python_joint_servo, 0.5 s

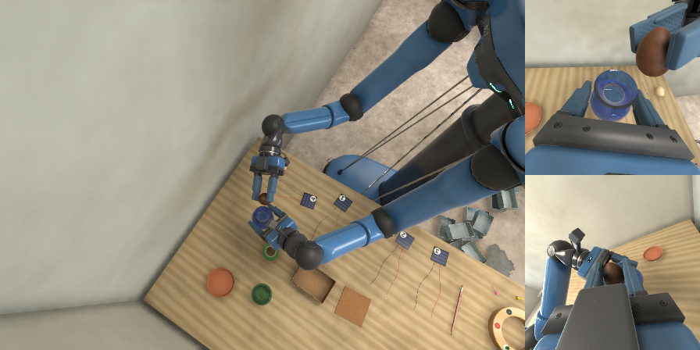R joints -21 33 80 65 -65 -32, 624 194 277, 20 96 -19, 87 -27 -42, 38. L joints 20 22 99 50 -94 126, 628 235 193, 52 -63 -58, -77 -64 0, 72. Torso joints 649. Base. Camera 639 447 1162, -2 -34 -94, -100 5 0
right.servo_j([-0.374, 0.576, 1.398, 1.130, -1.134, -0.566])
right.gripper.move(0.038)
left.servo_j([0.353, 0.382, 1.734, 0.879, -1.639, 2.197])
left.gripper.move(0.072)
torso.move(0.649)
base.move(0.000, 0.000, 0.000)

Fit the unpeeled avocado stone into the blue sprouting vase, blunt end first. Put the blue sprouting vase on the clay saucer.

right.servo_j([-0.452, 0.643, 1.178, 1.384, -1.017, -1.207])
right.gripper.move(0.032)
left.servo_j([0.399, 0.351, 1.788, 0.862, -1.626, 2.243])
left.gripper.move(0.063)
